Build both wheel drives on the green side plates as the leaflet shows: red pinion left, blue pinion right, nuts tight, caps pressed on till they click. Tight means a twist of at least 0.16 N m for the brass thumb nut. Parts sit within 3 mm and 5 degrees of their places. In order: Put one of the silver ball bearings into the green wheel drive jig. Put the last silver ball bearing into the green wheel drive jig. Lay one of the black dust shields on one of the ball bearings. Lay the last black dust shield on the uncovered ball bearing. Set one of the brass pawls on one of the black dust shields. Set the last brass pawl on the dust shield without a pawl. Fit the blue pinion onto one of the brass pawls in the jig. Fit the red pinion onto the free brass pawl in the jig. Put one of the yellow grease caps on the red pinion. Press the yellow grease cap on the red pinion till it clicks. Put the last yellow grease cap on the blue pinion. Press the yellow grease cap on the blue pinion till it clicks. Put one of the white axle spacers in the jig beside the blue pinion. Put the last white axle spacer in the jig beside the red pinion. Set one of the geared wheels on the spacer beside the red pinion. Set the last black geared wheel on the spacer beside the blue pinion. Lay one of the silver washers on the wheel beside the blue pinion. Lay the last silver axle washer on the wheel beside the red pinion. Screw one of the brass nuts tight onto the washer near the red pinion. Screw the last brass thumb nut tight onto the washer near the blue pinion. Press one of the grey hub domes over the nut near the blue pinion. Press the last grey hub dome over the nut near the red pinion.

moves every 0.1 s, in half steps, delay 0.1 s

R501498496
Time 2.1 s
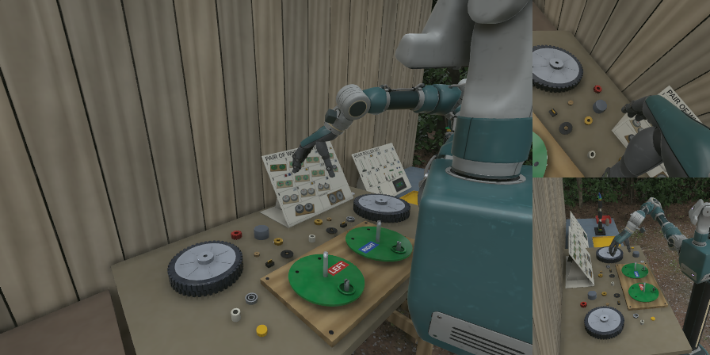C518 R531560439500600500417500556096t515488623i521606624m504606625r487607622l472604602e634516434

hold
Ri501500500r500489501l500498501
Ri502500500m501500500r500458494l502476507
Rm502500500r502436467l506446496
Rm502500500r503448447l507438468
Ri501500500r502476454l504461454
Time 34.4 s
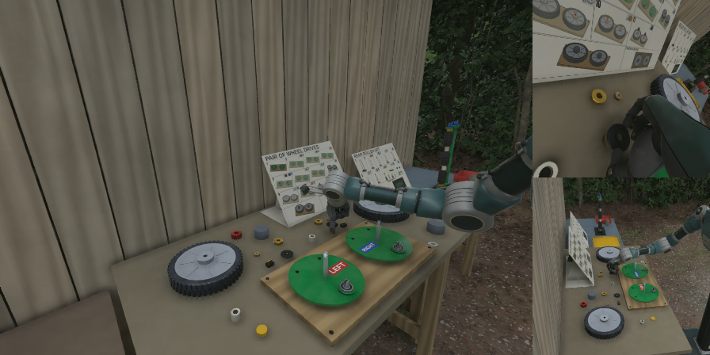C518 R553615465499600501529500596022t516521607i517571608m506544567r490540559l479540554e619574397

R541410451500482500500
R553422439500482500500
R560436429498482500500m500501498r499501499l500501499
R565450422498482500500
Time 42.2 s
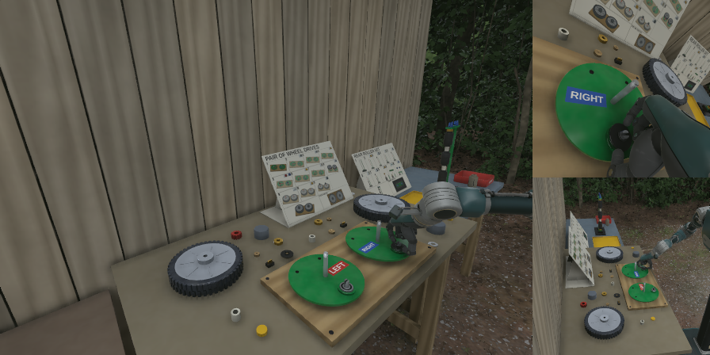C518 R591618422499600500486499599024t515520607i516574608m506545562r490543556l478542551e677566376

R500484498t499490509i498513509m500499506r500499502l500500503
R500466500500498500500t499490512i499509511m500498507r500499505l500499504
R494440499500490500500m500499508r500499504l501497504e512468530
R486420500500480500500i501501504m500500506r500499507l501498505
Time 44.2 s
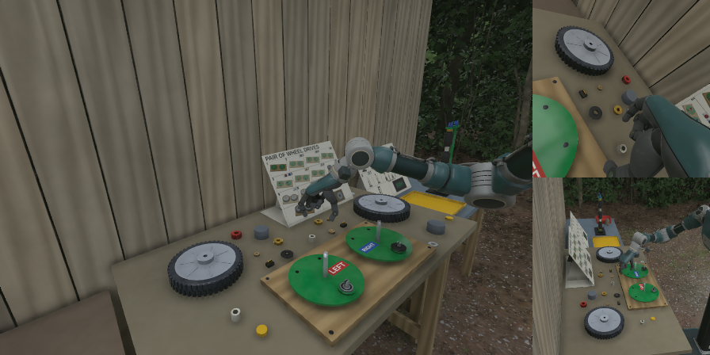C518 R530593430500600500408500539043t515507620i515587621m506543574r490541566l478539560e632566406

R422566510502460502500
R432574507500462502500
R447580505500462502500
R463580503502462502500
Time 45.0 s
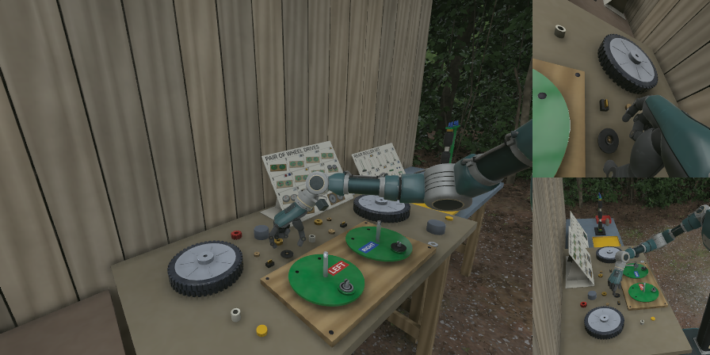C518 R508619433499600500401499486043t515507620i515587621m506543574r490541566l478539560e607565405

hold
hold
hold
R499516496t500501497i500497496
R499530494t500504492i500495492
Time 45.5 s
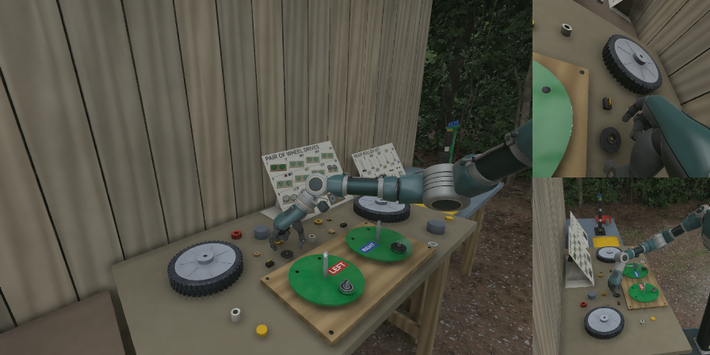C518 R508619433499600500401499485043t515507620i515587621m506543574r490541566l478539560e607565405

R499536492t500504492
R499528494502500500500t500504492i501496492
R499518494t501505494i501496494
R501508496t501505495i501495495
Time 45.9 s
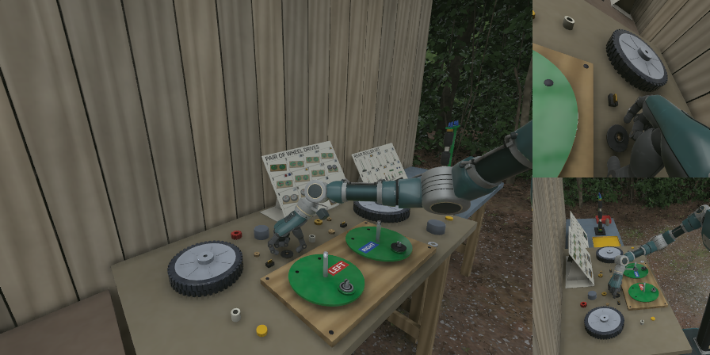C518 R508625432499600500401499486035t515512611i515581612m506543574r490541566l478539560e605567403

R500502498t500504497i500495498
Rt500504499i500496500
Rt500505499i500495500
Rt501505500i501495500
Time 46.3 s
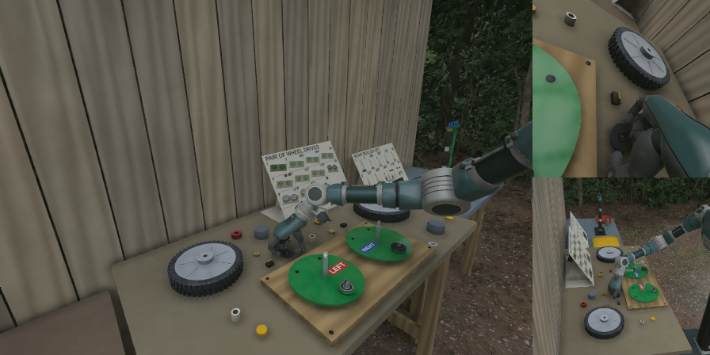C518 R508626432499600500401499485027t516517607i516575607m506543574r490541566l478539560e605567402

Ri501495500
Rt500498500i500499500
Rt500501499i500498499m500500499l501500499
Rt500504498i501496498m500500497r500500497l501500497
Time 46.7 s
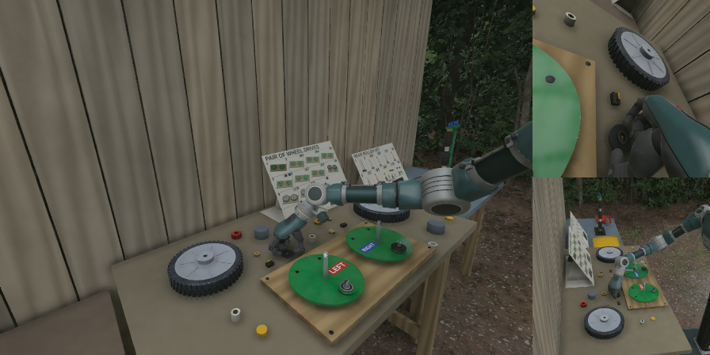C518 R508626432499600500401499485022t517520607i517571608m506543574r490541566l478539560e605567402

Rt500506499i501494498
R500496498m500500497r500500497
R501480496500504500500t500506499i501492498m500500497r500500497l501500497
R501460496500508500500t500506498m500500497
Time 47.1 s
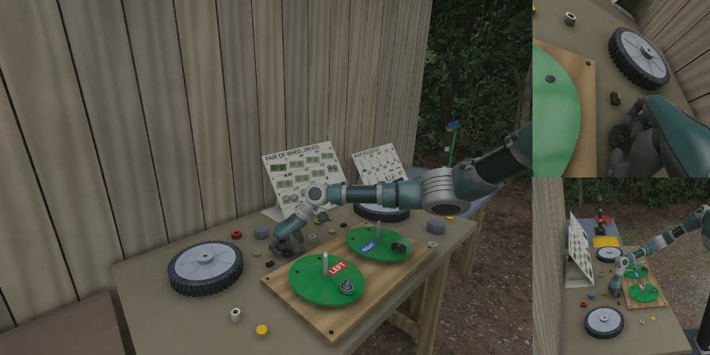C518 R508626432499600500401499486022t517520607i517572608m506543571r490540563l479539557e606567403

R506432489500514500500m500500497r500500497
R513412480500516500500m500500497r500500497l500500498
R525404461500518500500
R536410446500518500500m500500497r500501497l500501498
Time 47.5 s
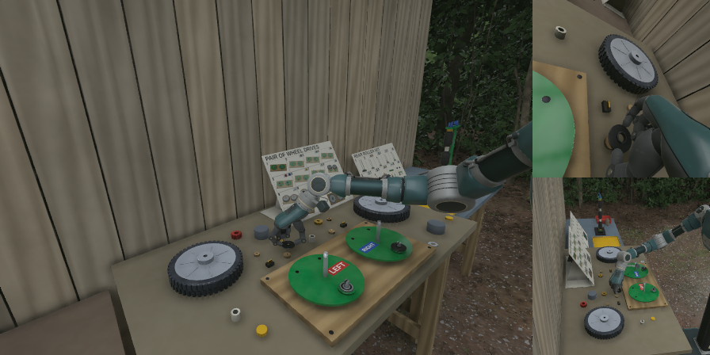C518 R509615431499600500400499494022t517520607i517571608m506544567r491540560l479539554e611566405

R544424431500518500500
R549436422498518500500
R554452413498518498500m500501498r499501499l500501499
R559464409498518498500
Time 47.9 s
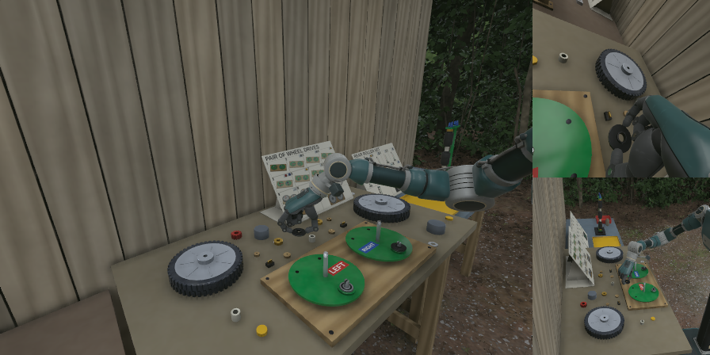C518 R518599419499600501400499507022t517520607i517571608m506544565r491541557l479540552e623567405

R561480405500518498500
R562494403500518500500m500501499r500501499l500501499
R562514403498516500500
R559530409498516500500
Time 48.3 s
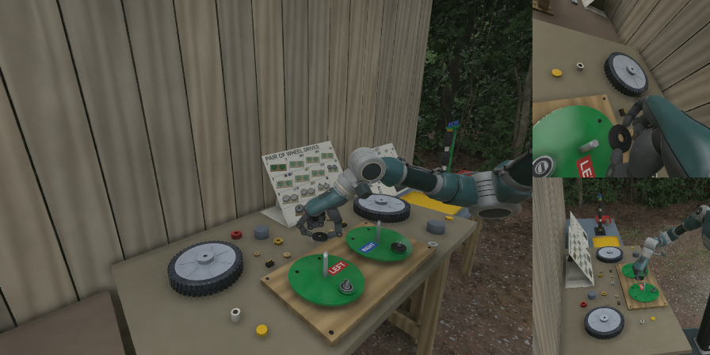C518 R530594401499600501402499520023t517520607i517571608m506545563r490542556l479541551e634571400

R549550424500518498500e549526454
R536564440500518498500
R521562465500516498500
R511548481500512500500
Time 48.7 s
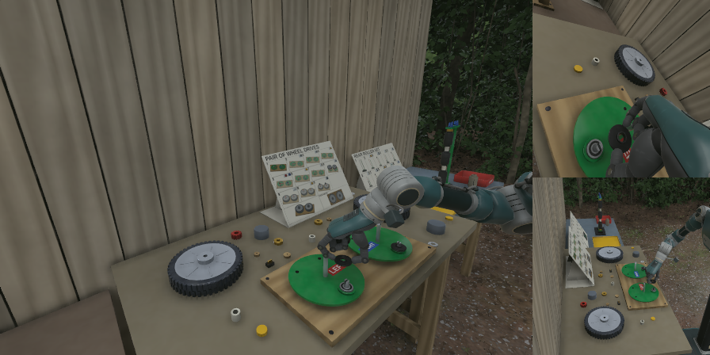C518 R540603386499600501405499532023t517520607i517571608m506545562r490542556l478542551e644576391

R503526492500506500500
hold
hold
hold
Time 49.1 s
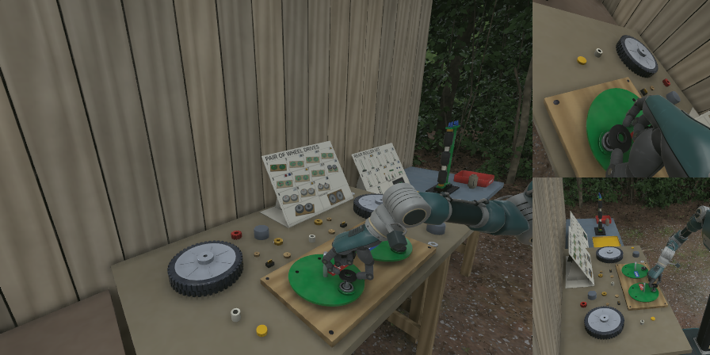C518 R542610384499600501407499537023t517520607i517571608m506545562r490542556l478542551e646578387

R498506498
R498512500
R498514498
R498512498
R498510498
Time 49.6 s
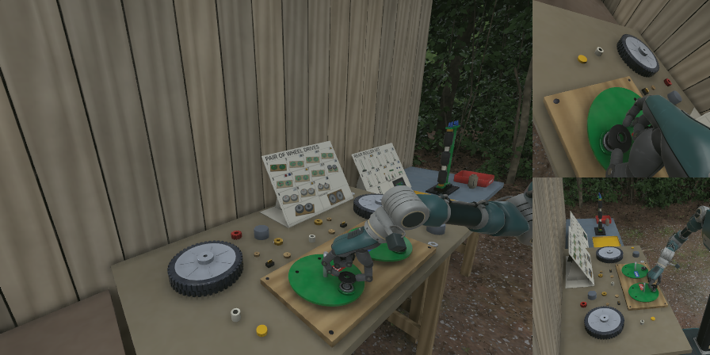C518 R542612384499600500407499537023t517520607i517571608m506545562r490542556l478542551e646579386

R500508498
R500504498
R500502498
hold
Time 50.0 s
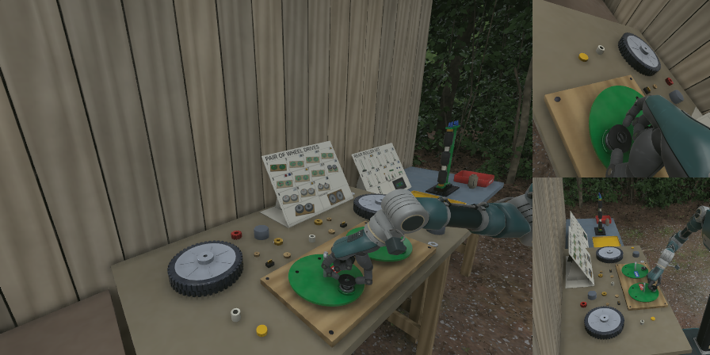C518 R541613384499600500407499537023t517520607i517571608m506545562r490542556l478542551e646579386

hold
hold
R501506496
R501514496
R501518496
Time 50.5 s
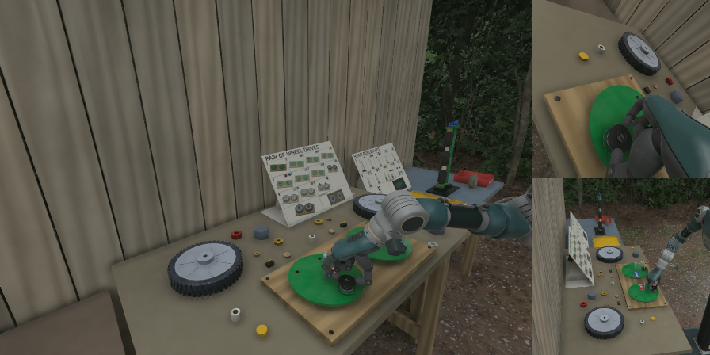C518 R542615384499600501407499537023t517521607i517572608m506545562r490542556l478542551e647579385

R501514496
R501508496
hold
hold
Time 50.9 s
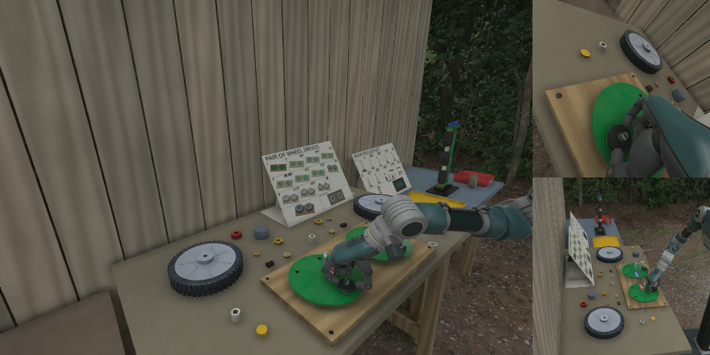C518 R542617384499600501407499537023t517521607i517572608m506545562r490542556l478542551e647579385

hold
R499502496t500503499i500496499
R499504496t501500500i500499500
R501504496t500499500i500501500
R501502496t500498500i500502500
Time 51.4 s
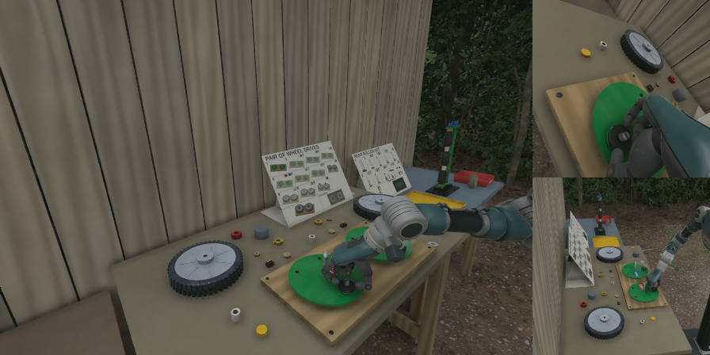C518 R541617384499600500407499537023t517521607i517572608m506545562r490542556l478542551e647579384

Rt499497500i500503500
Rt499496500i500503500
R498494498t499496501i499506500m500499504r500500503l500499503
R498490498i499504500m500498507r500499504
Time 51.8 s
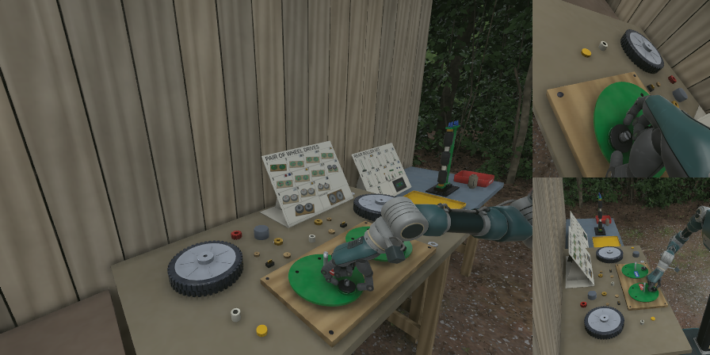C518 R542618384500600500407499537028t516517607i517575608m506545562r490542556l478542551e647579384

R498486498m500499508r500498507l501498506
R500488498m500499507l500499504
R500490498m500500505r500500504l500500503
Rr500500502l500500502
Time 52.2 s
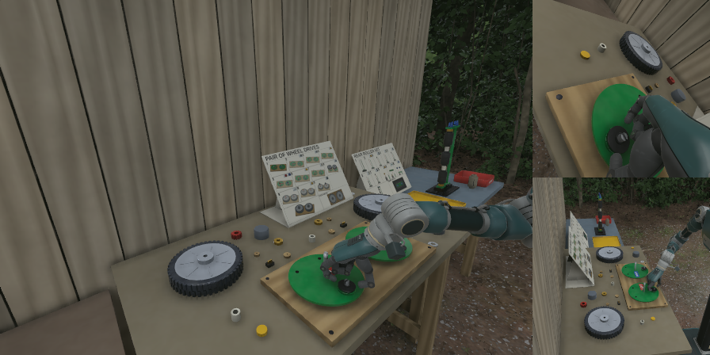C518 R542615384499600500407499537031t515515608i516579608m506543572r490540563l478540556e647579385

Rr500500502
Rm500500501r500500502
Rr500500502l500500501
R498490498t501505498i501495499l501499502
R498474498t502511498i502489499
R494452503500502500500t501511499
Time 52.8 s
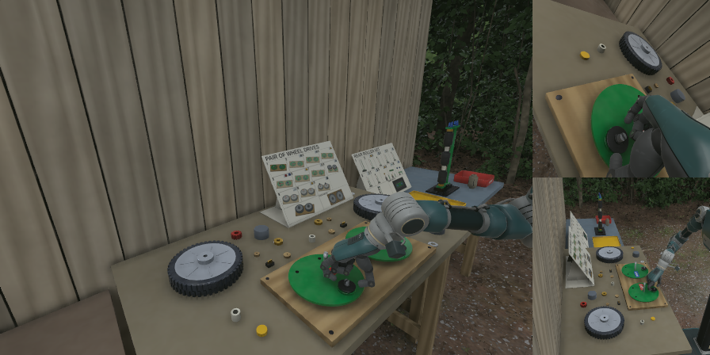C518 R542615384500600500407499537030t516516608i516578608m506543574r490541566l478540559e647579385

R484434512502506500500t500503500i500500499
R466430526502510502500t500501499i500500499m500500498r500500498l500500498
R446440541502512502500t500498500i500497501m500501500r500499500l500500499
R432458557502512502500t501500500i500496501m500500501
